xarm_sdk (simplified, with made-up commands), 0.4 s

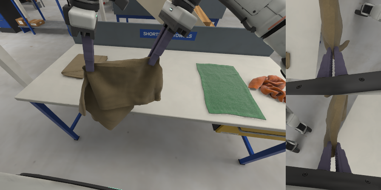R 513 37 1139, -16 42 -89, 94 35 -1, 11. L 444 234 1139, -9 23 -97, -94 -35 1, 6. Base. Head 9 49. Camera 147 12 1366, 65 10 -75, 15 -99 0
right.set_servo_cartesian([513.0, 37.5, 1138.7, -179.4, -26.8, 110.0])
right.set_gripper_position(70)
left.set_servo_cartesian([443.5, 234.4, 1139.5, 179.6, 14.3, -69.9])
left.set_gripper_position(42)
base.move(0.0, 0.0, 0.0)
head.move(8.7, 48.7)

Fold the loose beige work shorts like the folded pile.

right.set_servo_cartesian([486.8, 2.1, 1136.2, -179.6, -26.7, 106.7])
right.set_gripper_position(39)
left.set_servo_cartesian([435.6, 202.3, 1136.9, 179.6, 14.2, -73.0])
left.set_gripper_position(36)
base.move(0.0, -0.1, 0.0)
